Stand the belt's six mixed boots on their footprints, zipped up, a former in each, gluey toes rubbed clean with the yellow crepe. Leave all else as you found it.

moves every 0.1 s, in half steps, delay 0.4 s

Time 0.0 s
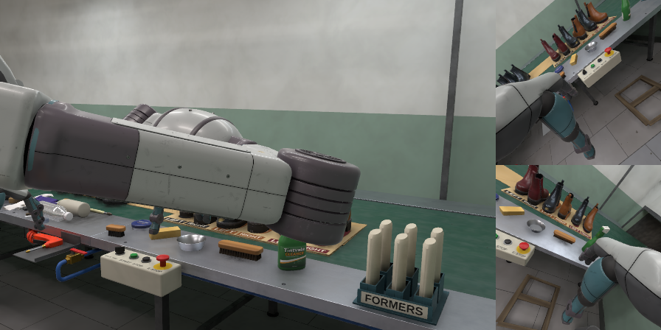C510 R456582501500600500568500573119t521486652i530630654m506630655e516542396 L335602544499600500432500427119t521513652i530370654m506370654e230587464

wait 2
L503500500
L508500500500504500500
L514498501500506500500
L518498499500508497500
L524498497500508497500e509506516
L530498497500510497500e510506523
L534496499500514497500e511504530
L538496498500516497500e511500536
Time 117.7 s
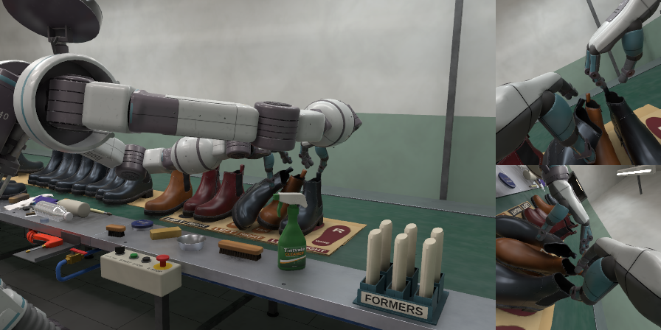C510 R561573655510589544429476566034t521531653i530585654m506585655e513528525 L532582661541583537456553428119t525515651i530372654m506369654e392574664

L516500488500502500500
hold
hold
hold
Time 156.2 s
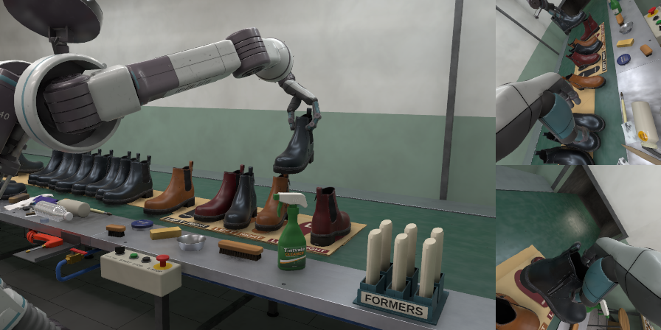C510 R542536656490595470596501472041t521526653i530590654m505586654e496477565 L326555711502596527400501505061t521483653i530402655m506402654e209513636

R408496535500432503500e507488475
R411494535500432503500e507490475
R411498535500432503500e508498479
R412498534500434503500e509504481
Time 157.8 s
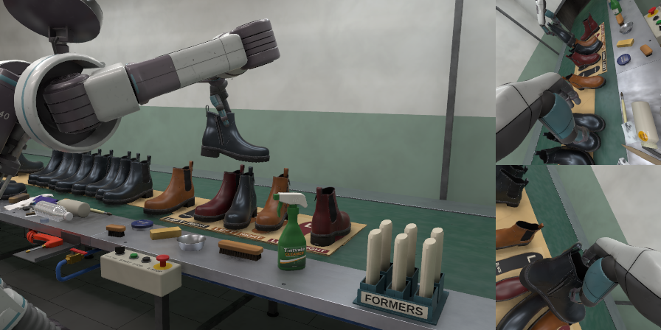C510 R472536686532595499490504599041t521526653i530590654m505586654e501478554 L327555711502596527400501505061t521483653i530402655m506402654e209512636

R422536533500434500500e490566555
R428566531499440501500e486572559
R448600523499456501500e489578548
R470620514501474501500e497578527
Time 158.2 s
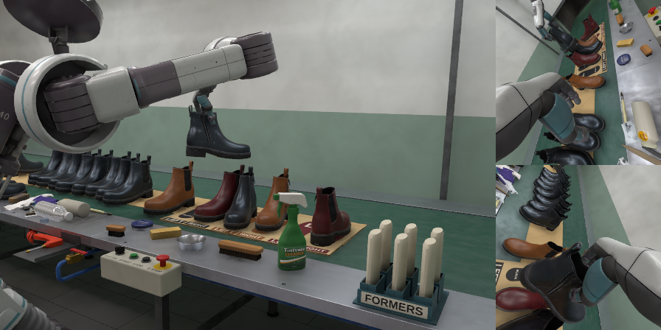C510 R455536693529595514445505583041t521526653i530590654m505586654e501487562 L326555711502596527400501505061t521483653i530402655m506402654e209513636

R488618505e501566513
R499608499500498500500e503556503
R502590496e503546500
R497570497e501536501
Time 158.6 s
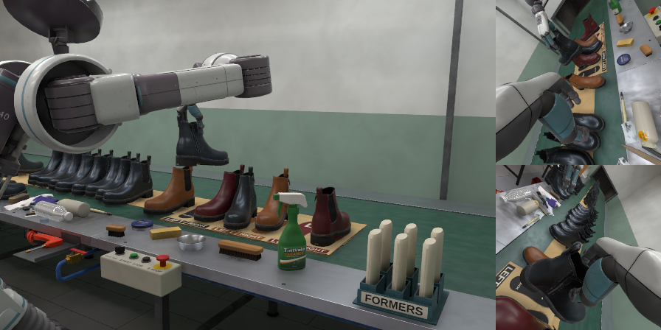C510 R441552699521595522418505557041t521526653i530590654m505586654e499502572 L326555711502596527400501505061t521483653i530402655m506402654e209513636

R497546500e501524499
R499528499e500514500
R501510499e502504496
Rt502533491i499476494m501493498e500500500
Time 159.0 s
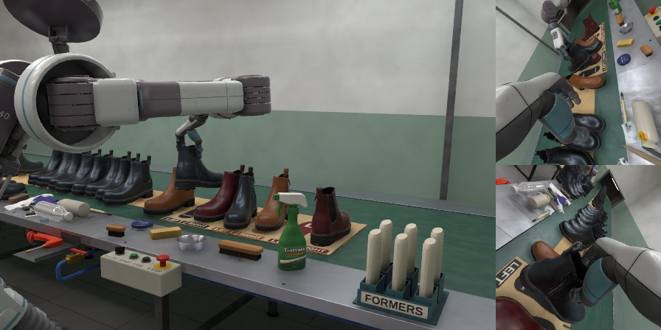C510 R441574700520595523416504555041t521526653i530590654m505586654e499513573 L327555711502596527400501505061t521483653i530402655m506402654e209513636

R500496500501500499500
hold
R499500499504498499500
R499518493511492498500
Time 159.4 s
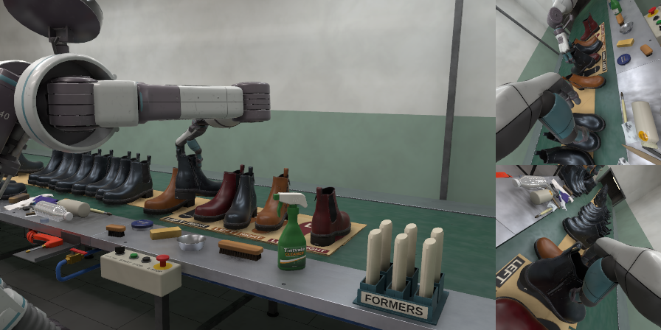C510 R441580700520595523416504555041t521526653i530590654m505586654e499515573 L326555711502596527400501505061t521483653i530402655m506402654e209512636

R499538487521488497500
R501558486521488497500e517546465
R501564489517492498500e511544474
R500556494e503536489
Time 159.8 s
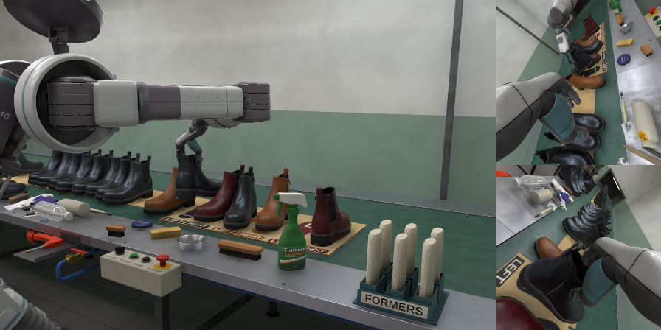C510 R441580700520595525416503554041t521526653i530590655m506586654e500517571 L326555711502596527400501505061t521483653i530402655m506402654e209512636

R497542497e500526494
R497524500e497514503
R499516499e499508501
R500510500e499504501
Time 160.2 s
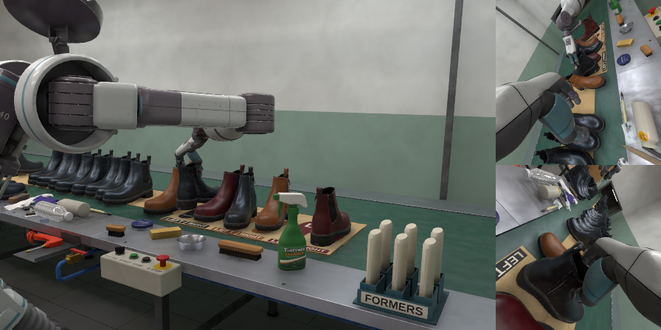C510 R441592698519591538412498548041t521526653i530590655m506586654e502526566 L327555711502596527400501505061t521483653i530402655m506402654e209513636

Re499502501
hold
hold
Rt502525494i500481495m501494498
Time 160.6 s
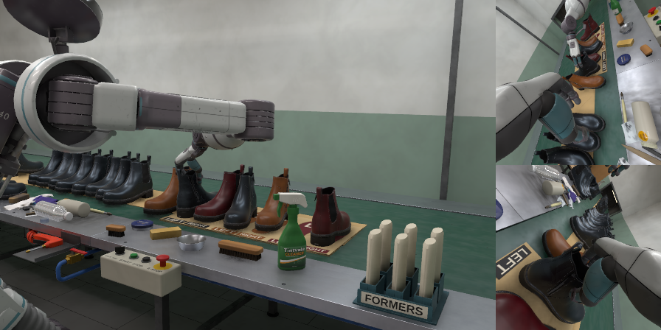C510 R441596698519590539412498548041t521526653i529590655m506586654e502528566 L326555711502596527400501505061t521483653i530402655m506402654e209513636

Rt501508499i500494499m500498500
R501506501t500499500i500501500m500501500
R500502500
R499498501t500501500i500502500m500502500
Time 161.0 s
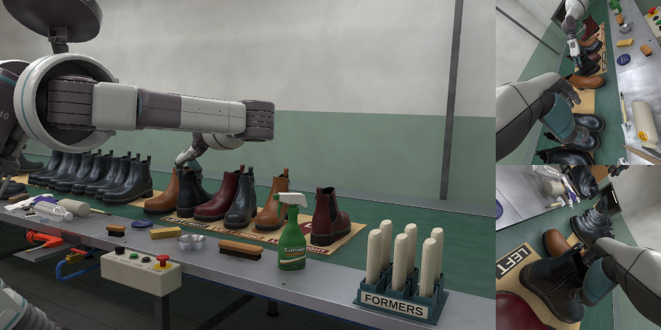C510 R441596698519590539412498548041t521526653i529590655m506586654e502528566 L326555711502596527400501505061t521483653i530402655m506402654e209512636

R499490501t500501500
R499464501t500499500i500503500m500503500
R500436500t500495499i500506500m500508500e504464499
R508404500497500500500t500492499i500509500m500511500e506444497
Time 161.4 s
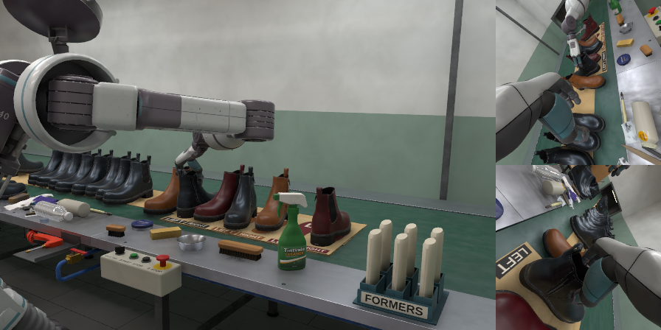C510 R441597698519590538412498548046t521523653i530591655m506587654e502528566 L326555711502596527400501505061t521483653i530402655m506402654e209512636

R526394498493504501500t501490500i500510500m500512500e506438495
R571420500477512502500i500509500m500510500e500446503
R613462502464520503500i500504500e494462511
R629492505462524502500e489474521
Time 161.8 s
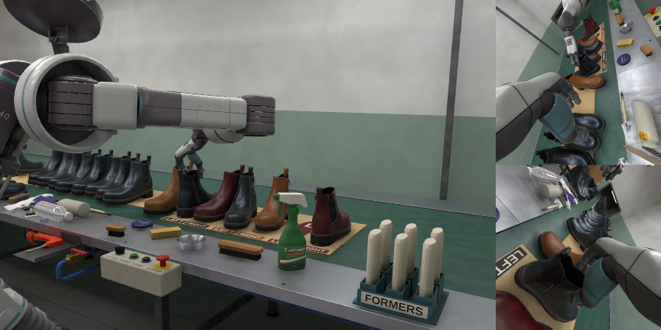C510 R441585698520590538412499548057t521518653i530597655m505595654e503521566 L326555711502596527400501505061t521483653i530402655m506402654e209513636

R621502506463522501500e485480528
R598504503469518499500e483484532
R578500502475514499500e483490529
R554500500483510499500e488492519
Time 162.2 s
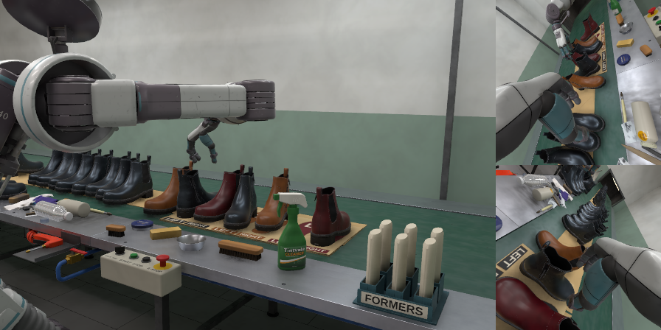C510 R460574697521596517418507557073t522511653i530605655m505604654e502512567 L326555711502596527400501505061t521483653i530402655m506402654e209512636

R535500500490508498500
R518502499
R506502500
R500500500499500499500
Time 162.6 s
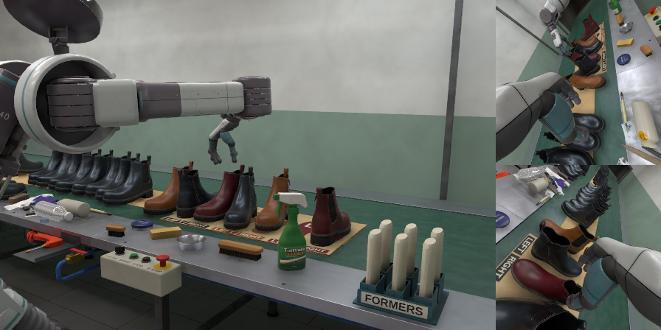C510 R477574697521598498424517563073t522511653i530605655m505604654e499510573 L326555711502596527400501505061t521483653i530402655m506402654e209513636

hold
hold
R500526500t500504500i500498500m500498500
R500552500t500507500i500495500m500495500
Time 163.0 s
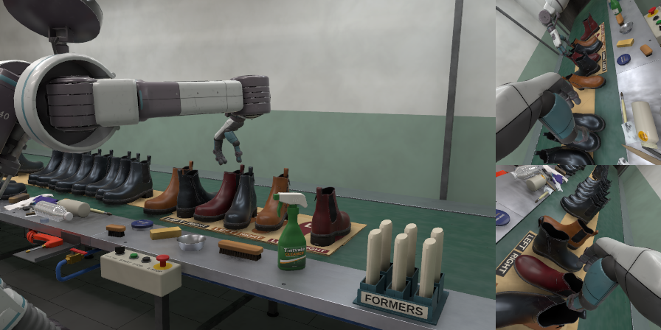C510 R479574696521598495426520564073t522511653i530605655m505604654e499510573 L327555711502596527400501505061t521483653i530402655m506402654e209512636

R500578500500500503500t500510500i500492500m500492500e500540503
R501582501t500511500i500490500m500490500e498540504
R500576500499498501500t500511500i500489500m500489500e495538507
R499560501t500509500i500489500m500489500
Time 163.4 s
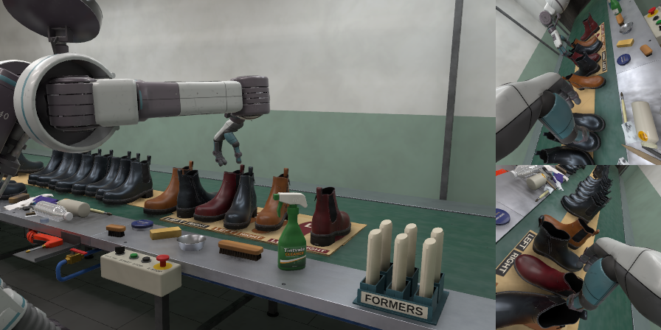C510 R479579696522598495426520564068t522514653i530603655m505603654e499513574 L326555711502596527400501505061t521483653i530402655m506402654e209512636

R500542500t500509500i500501500m500502500
R501530499t500499500i500499500m500501500
Rt501512497i500491498m501496498
R501508499t502523493i500480495m501489497
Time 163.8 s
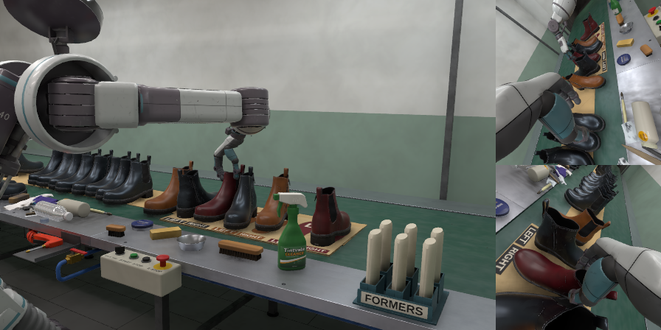C510 R479594697520598494425519563044t522526653i530591655m505591654e498520575 L326555711502596527400501505061t521483653i530402655m506402654e209513636

Rt502530491i500477494m501488497
hold
Rt502531491i500477494m500488497
hold
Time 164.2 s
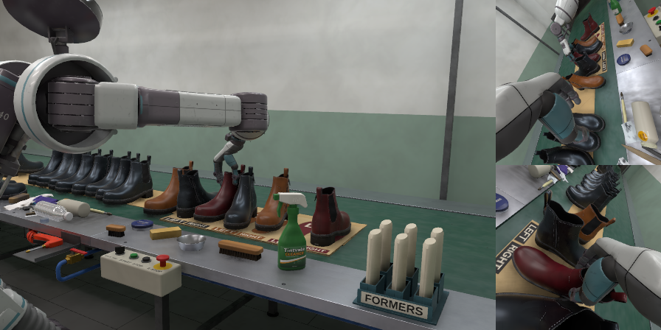C510 R478597697520598495425519563044t522527653i530592654m506592654e498523575 L326555711502596527400501505061t521483653i530402655m506402654e209513636

R503500497499500501500
R500486497491500511500
R495468494482500522500
R487440495473500533500e471494543
R482418495468500540500e462486553
R485386498474500531500e468468545
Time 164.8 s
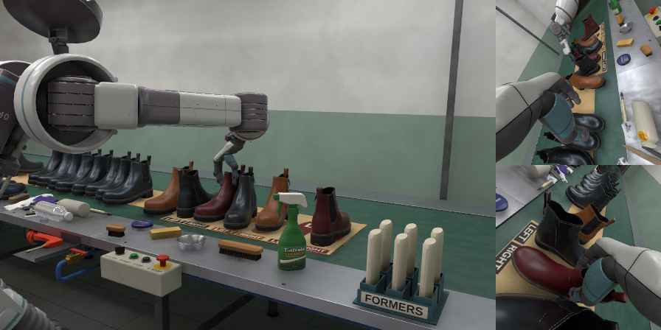C510 R478597697519598494425518563043t522528653i530591654m506591654e497523576 L326555711502596527400501505061t521483653i530402655m506402654e209513636

R489368499485500519500e482450527
R494354500i499481495m501488497e491434514
R500356497497502503500e494430505
R507358493499510501500e503430492
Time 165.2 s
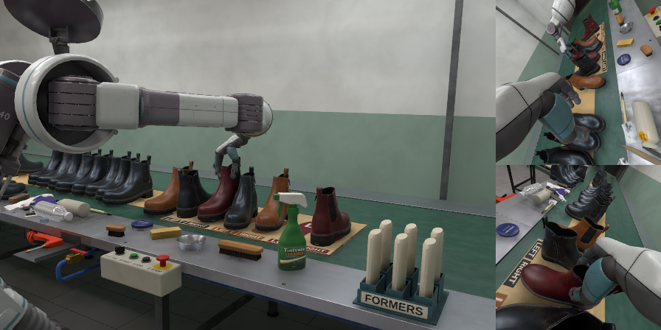C510 R475585695495597477421510561041t522528653i531588654m505591654e492521584 L327555711502596527400501505061t521483653i530402655m506402654e209513636

R516368485499520501500e515432472
R534392472499538501500e537440437
R549418458499556501500e554450408
R558456450499566501500e561466385
